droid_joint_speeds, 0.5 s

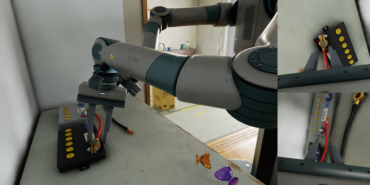R joints 93 -9 -126 82 -147 52 8, 724 203 77, 73 28 -63, -51 -40 -76, 34. L joints 48 48 -46 95 54 -92 -45, 669 401 48, 23 5 -97, 95 21 24, 34. Torso joints 699. Camera 461 814 322, 16 -94 -29, -99 -16 -5

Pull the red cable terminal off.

[0.00, 0.00, 0.00, 0.00, 0.00, 0.00, 0.00, 0.74, -0.01, 0.00, 0.00, 0.02, -0.01, 0.00, 0.01, 1.00, 0.000]
